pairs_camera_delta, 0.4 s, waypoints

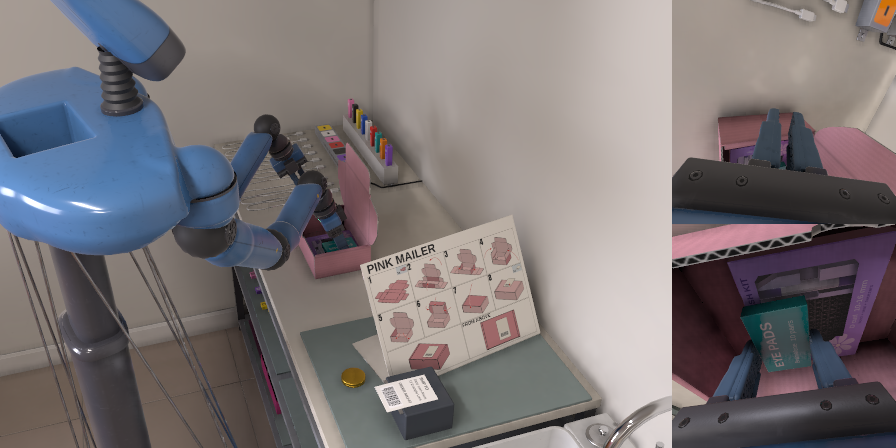R 14 56 2122, 34 72 60, -32 -51 80, 54. L -96 -119 2232, 44 68 59, 85 -52 -3, 13. Base. Camera 1238, -2 -84 -54

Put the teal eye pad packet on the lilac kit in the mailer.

R: position x=+0 y=+0 z=-1 grip=+16 | L: position x=+0 y=+0 z=+0 | base forward=+0 left=+0 turn_left=+0.0
